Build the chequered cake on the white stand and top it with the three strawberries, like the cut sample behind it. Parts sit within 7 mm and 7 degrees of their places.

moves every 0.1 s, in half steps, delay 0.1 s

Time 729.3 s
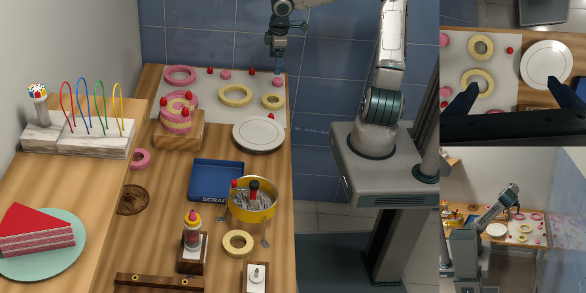C542 R556750644500600500506500400110e641669637

hold
B505500494
B516500479
R498500501 B532499459
R496502501 B544498442
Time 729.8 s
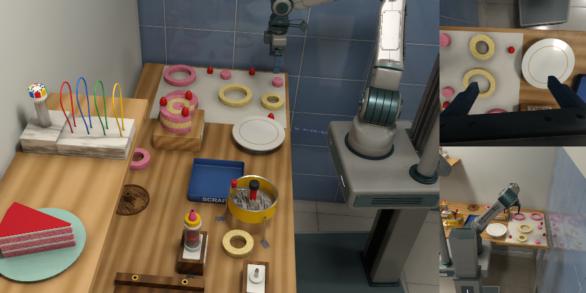C542 R555750647500600500503500400110e640669637

B549497437
B545497442
B534498457
B518499478
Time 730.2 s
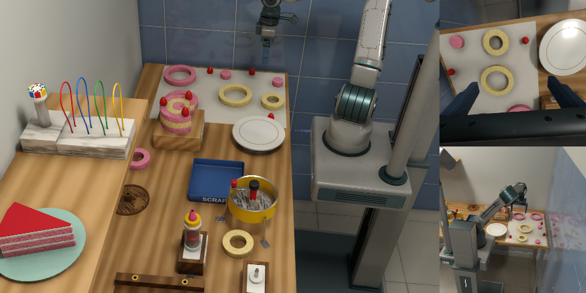C542 R549750663500600500486500401110e632669638

hold
R503498498
hold
hold
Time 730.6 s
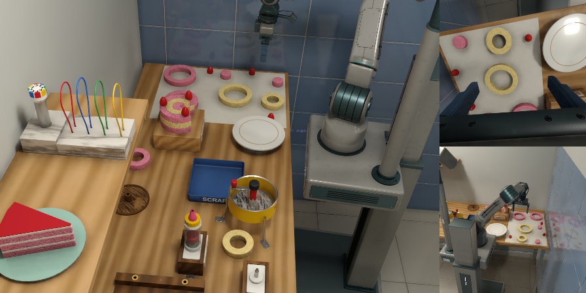C542 R549750664500600500484500401110e629669639

hold
hold
R488508508501500502460 B500500500
R473518518501502502460
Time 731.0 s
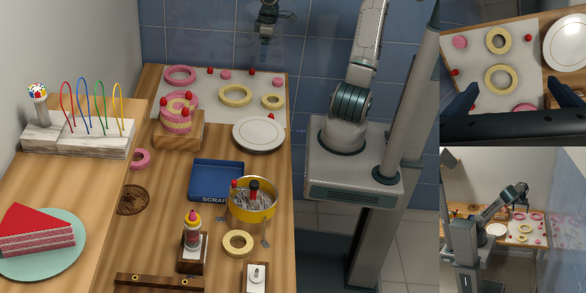C542 R548750664500600500484500401109e629669639

R449534531501504504471
R430546543500506507500
R418554549502508511500
R414556554503510512500
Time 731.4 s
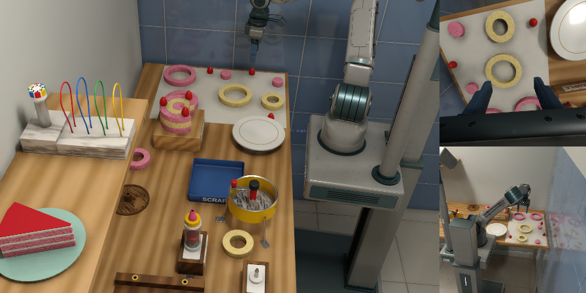C542 R538758671497600500481499402066e622674646

R413556553504510514500
R412556555504510514500
R412558555505510516500
R412558555505512516500
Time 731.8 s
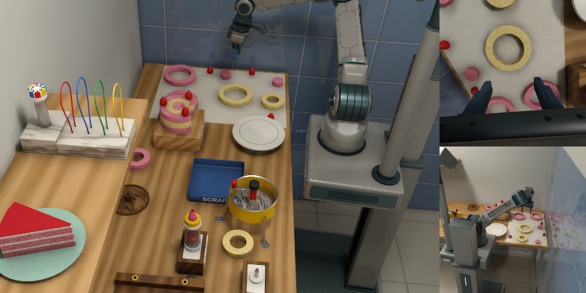C542 R520769682488599503474500403066e609684656

R412556555505512516500
R412554555505512516500
R412556555505512516500
R412556555505512516500
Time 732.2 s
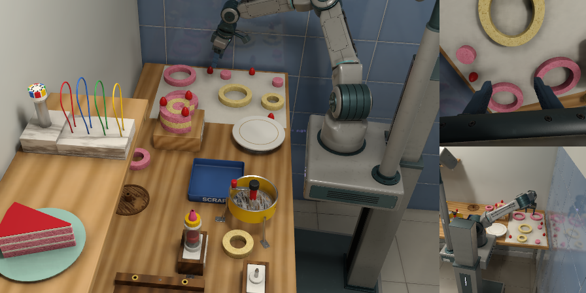C542 R502781693479597507467500406066e597696663

R413556557505512516500
R413556557507510514500
R413556557506510513500
R415558556505510511500
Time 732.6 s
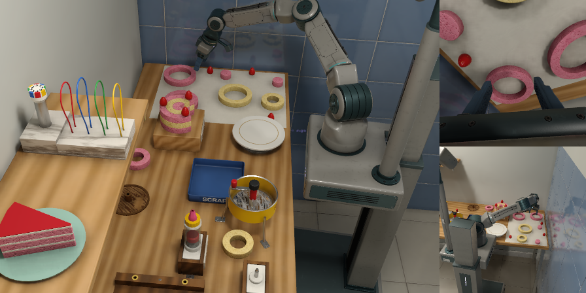C542 R485792704471595513460500408066e583711666

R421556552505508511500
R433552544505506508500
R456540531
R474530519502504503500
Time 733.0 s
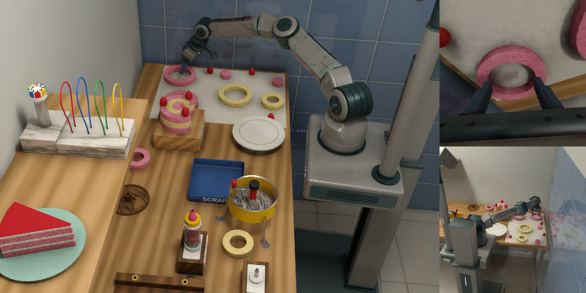C542 R470803714466593516455500410066e567728664

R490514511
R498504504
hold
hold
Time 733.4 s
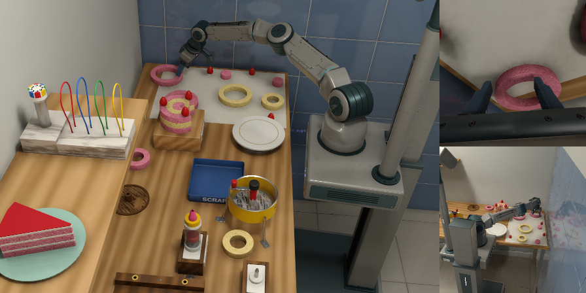C542 R468806715465592517454500411066e563734662

hold
R486496500503502505500
R468490499507506510500
R447484496509510518500
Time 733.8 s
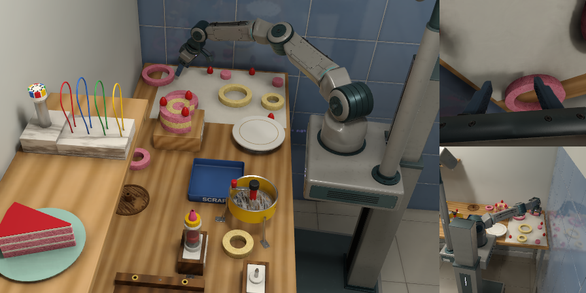C542 R466806716464591519453500412066e563733662

R438484497513512523500
R443496497512510521500
R458508499509508513500
R477510498504504507500
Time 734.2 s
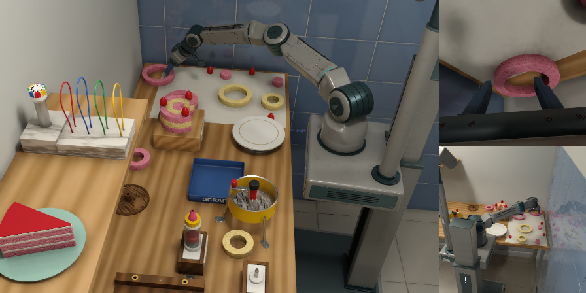C542 R455804715454584529447500415066e559733659

R491504501
R500500500
hold
hold
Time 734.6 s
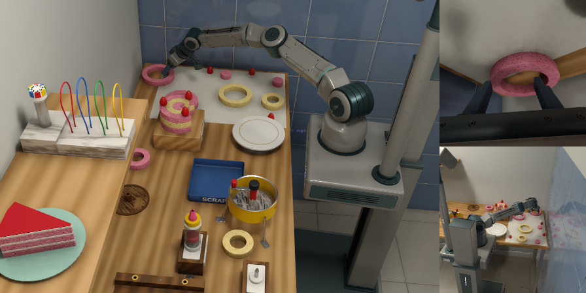C542 R454805715453583530446500416066e557735658

R490494499503500505500
R480490499508500512500
R467486498513502520500
R462486496515500523500
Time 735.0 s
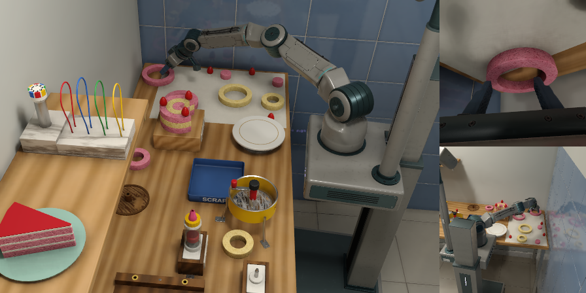C542 R451804715449579533446500416066e557734658

R466498496512500518500
R479512497506500513500
R490514499
hold
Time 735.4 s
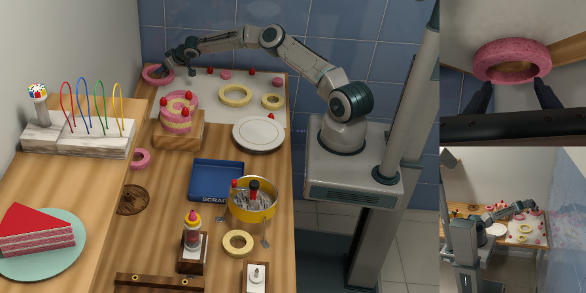C542 R445804714440570539446500416066e555733657

hold
hold
R498502501
R497504502
R495508503
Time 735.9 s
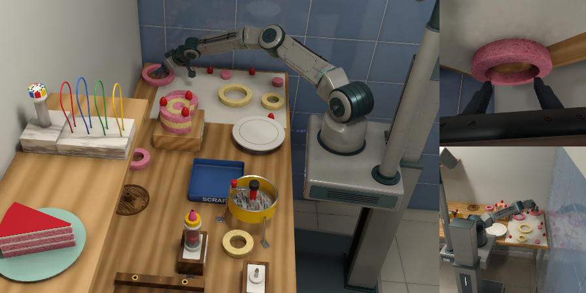C542 R445805715440570539446500416066e555734657

R493510504
R493510504
R493510504e487512492
R496510505e486506490
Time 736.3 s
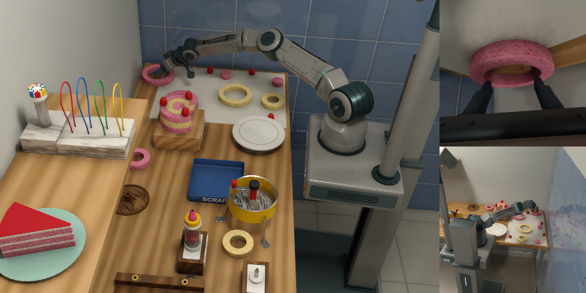C542 R443806715440570539446500416066e554737656

R493512504e484508487
R493514504e477508484
R493514504e478506481
R493508504e479504483
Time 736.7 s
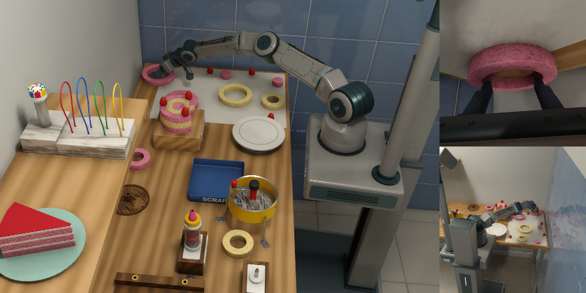C542 R442809716440570538446500416066e550739654

R495508503e485506484
R495506503e486506485
hold
hold
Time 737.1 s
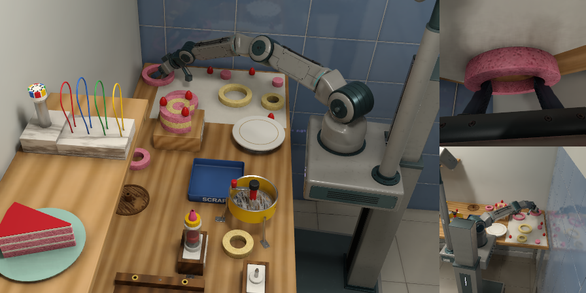C542 R441811717440570539446500416066e547740650

hold
hold
hold
R500500500502500499495
hold
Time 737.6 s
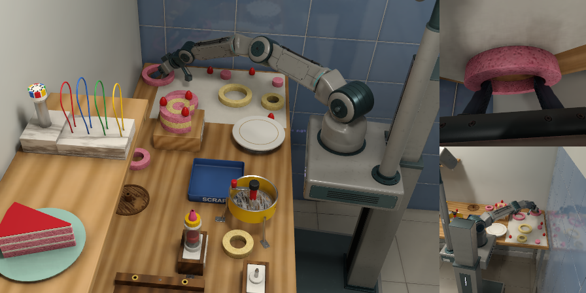C542 R441811717440570539446500416066e546740650

hold
hold
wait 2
R500500500500500500513
hold
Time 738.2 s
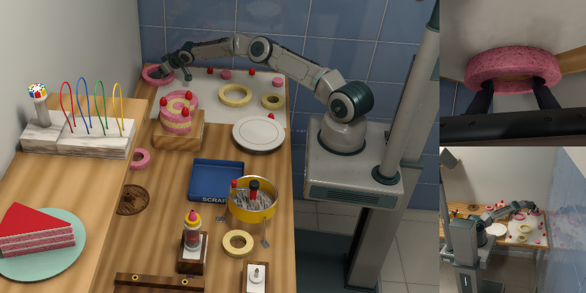C542 R441811717440570539446501416061e546740650

hold
hold
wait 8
R500500500500500500497
hold
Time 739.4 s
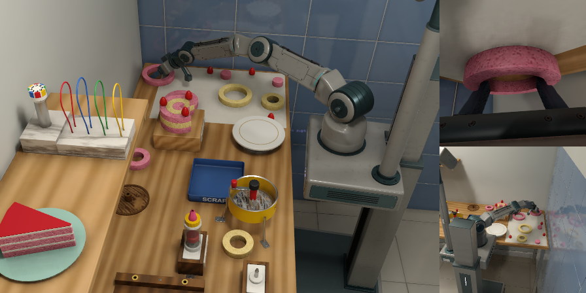C542 R441811717440570539446500416072e546740650

hold
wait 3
R500498500503500505500
R499498503506500513500
R498500501507500514500
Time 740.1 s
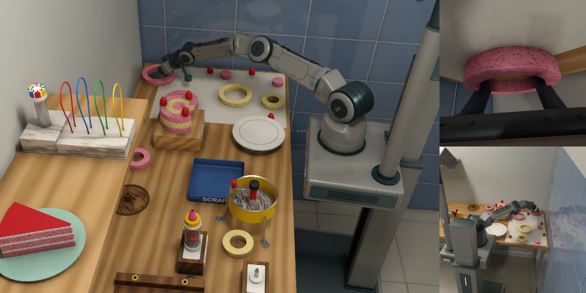C542 R441811717438568540446501416071e546740650

R497504499
R496502498501500502504e507510507
R498500501500500500500e506510506
R501500502
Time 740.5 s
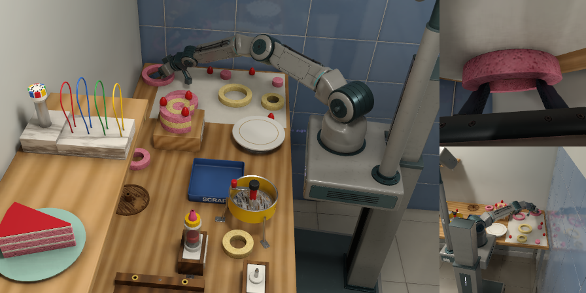C542 R440811717435564542446500416074e548739651

hold
hold
hold
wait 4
R505484497500498500500
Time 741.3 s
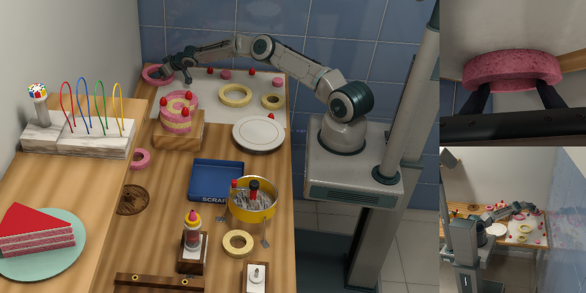C542 R440811717435564542446500416074e548740652

R512468490500494500500e525462520
R537450473500486500500e554418531
R563452454500480500500e570392533
R576460445500476500500e570388523
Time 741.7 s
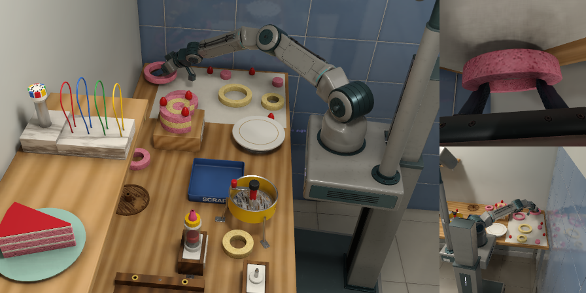C542 R445805714433564538451500413074e553732655

R576476441498476501500e580424531
R577486442499474498500e599458545
R586486434500470500500e619472551
R598482426500464500500
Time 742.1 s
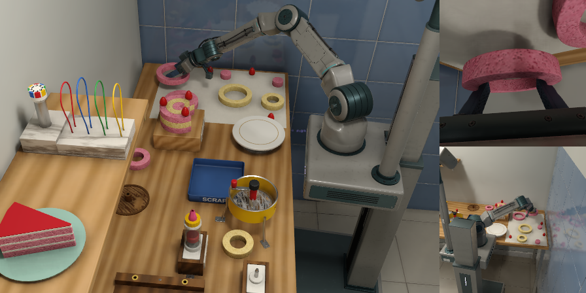C542 R460800703428564526466500406074e569715662

R598486419498462501500
R598490419500460500500
R598492419500458500500
R597490417500458500500
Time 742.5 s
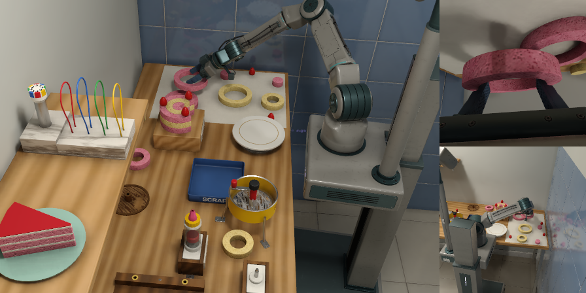C542 R479797688423563507491500400074e591708667

R592490414500458500500e551448483
R590492412500458500500e548454483
R589490410499456498500e542454480
R587490407499456498500e533454478
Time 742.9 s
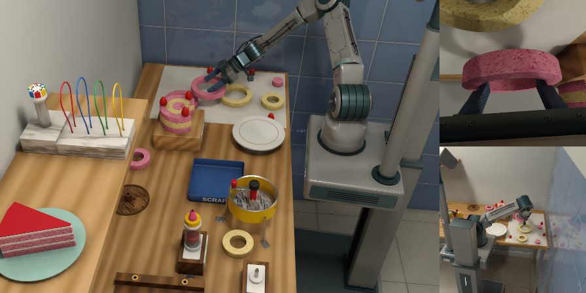C542 R498795671424563485520501402074e602698664

R585490404500458500500e530458476
R584490402498458501500e527462475
R583490400500458500500
R580488400500460500500
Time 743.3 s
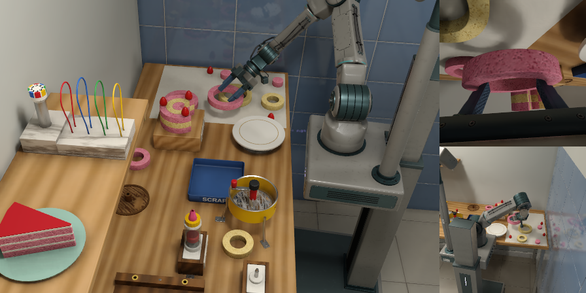C542 R514793651432563464547500412074e609689660

R576490397500462500500
R576492397499464498500
R576496397499466498500
R574500398498468501500
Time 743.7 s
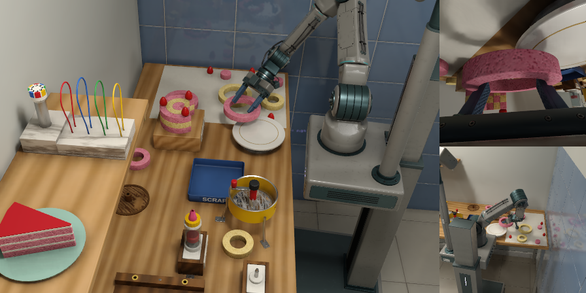C542 R530791631443564448568500426074e613682654

R570510406498472501500
R559518423500478500500
R538524451500488500500
R518524476500494500500
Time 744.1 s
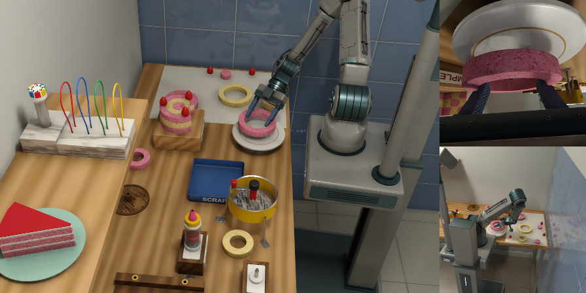C542 R543793613453564439579501439074e616680653

R506516491
hold
hold
hold
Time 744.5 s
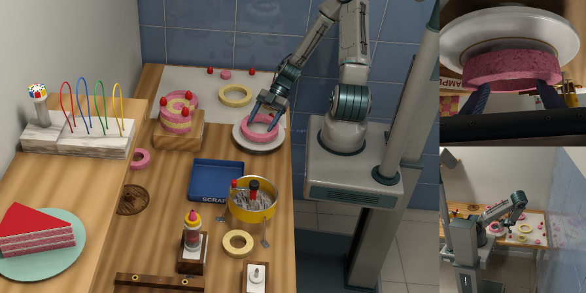C542 R544796611454564438580500440074e616683655

hold
R498502501
R499506503
R499510503
R499512503
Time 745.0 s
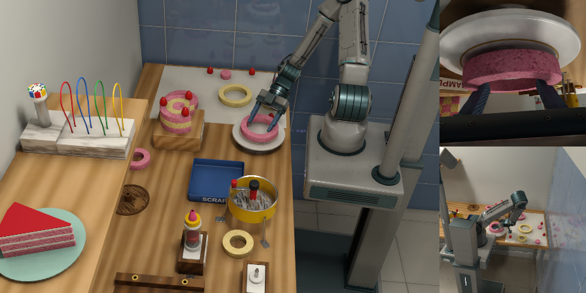C542 R544797612454564438580500440074e616684656

R498510501
hold
hold
R502500499500500500490
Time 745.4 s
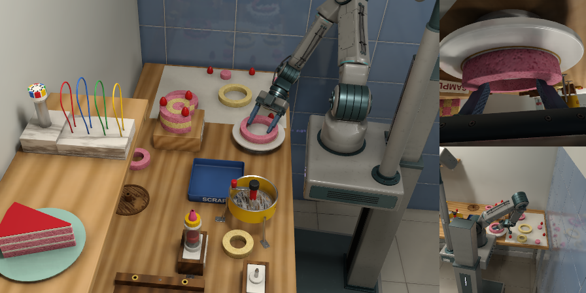C542 R544798612454563438580500440074e615686657

hold
R500500500
hold
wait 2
R500482500500502500500
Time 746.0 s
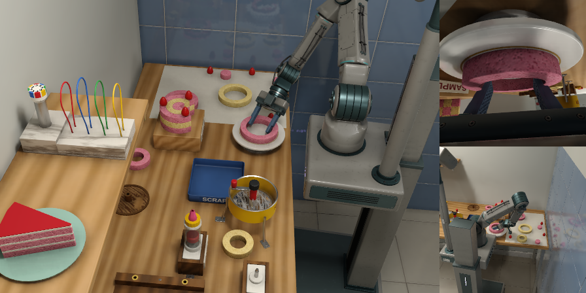C542 R544798612454563438580500440064e615686657

R499466503502504499500
R498462511507516496500
R495470522509528492460
R493480533510536489460
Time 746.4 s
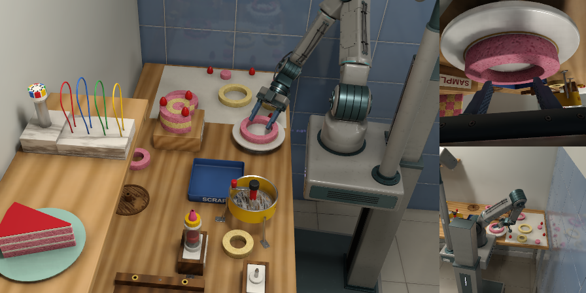C542 R543793613452565441577500437064e617680652

R493486540510538489462
R491492544510540489500
R492496546508540487500
R494500545507538486500
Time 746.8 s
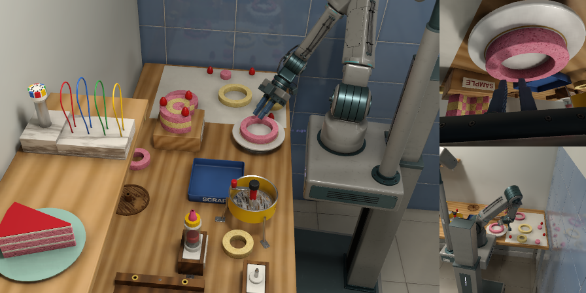C542 R542790620444573460558500419017e622673645

R494500545507538486500
R494502545507538486500
R496502545506538487500
R496502545505538485500
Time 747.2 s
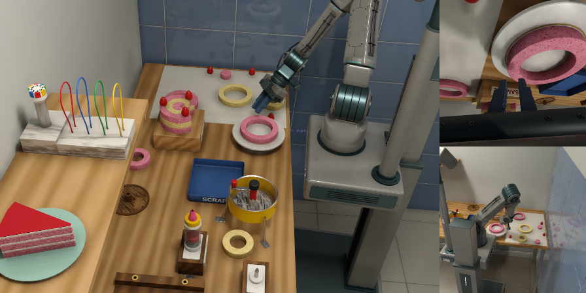C542 R541790630444580479534500406017e623670641

R499502546503538483500
R501502545503538483500
R502502544502538484500
R506504542500536486500
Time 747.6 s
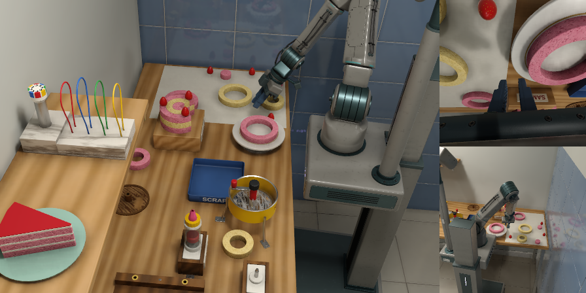C542 R541791639449586495508500400017e620667638

R507504541499532484500
R505504540501526487500e443476468
R501498535505514489500e517510518
R514502522498502489500e574540559
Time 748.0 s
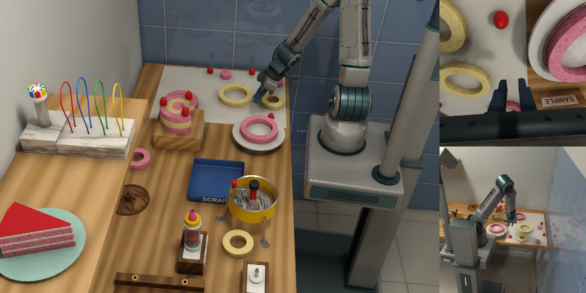C542 R541791647458591506486500401017e608661630

R517498518496498491500e567538547
R510498512496498491500e545530533
R507500517499498491500e530524528
R509502521497498492500e526524526
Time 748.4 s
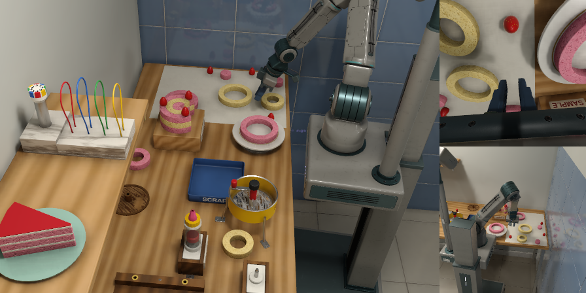C542 R544791651465594506485500401017e620668640

R509502521499500491500e521522522
R509502518499500491500e517518518
R520502530499498484500
R541506555497496473500
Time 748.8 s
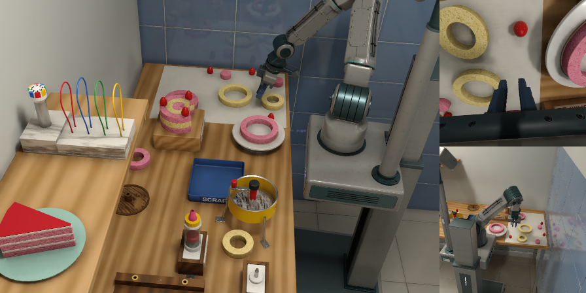C542 R546792655471596504486500401017e624673645

R556514571496494464500
R563526574495494460500
R557540561497494459500
R545556547498494461500
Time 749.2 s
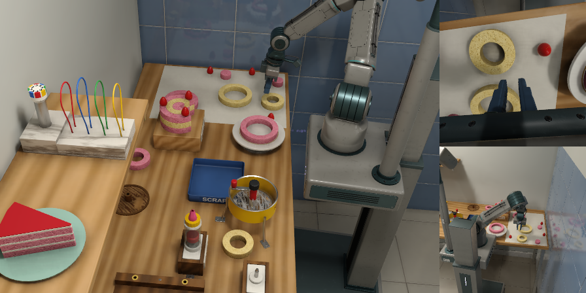C542 R556795667492600500489499401017e627680651

R529560529499494469500
R514550515500496481500
R507532503
R502514499501500497500
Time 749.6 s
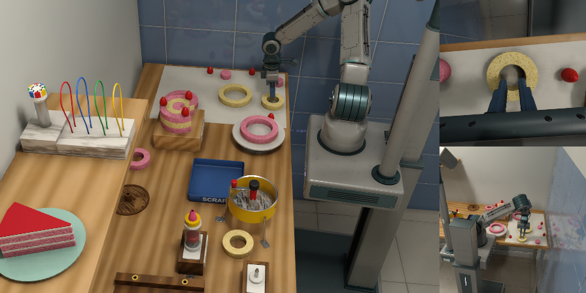C542 R563805674513599498493499400017e618688659

hold
hold
hold
R500500500
R500504500
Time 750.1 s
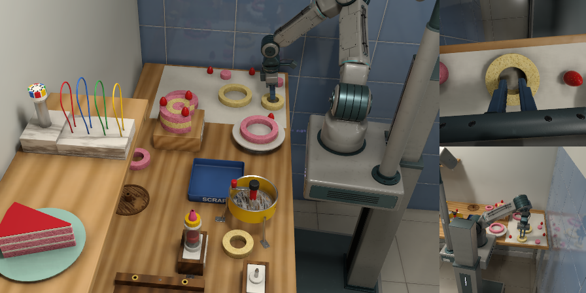C542 R563807674514599499493500400017e617689660

R500508500
R500512500
R501512502
R503512501
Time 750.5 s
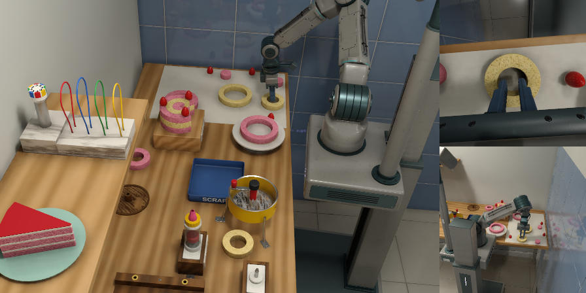C542 R563809674514599499493500400017e617690660

R503512501
R502512499
R500512500
R502512499
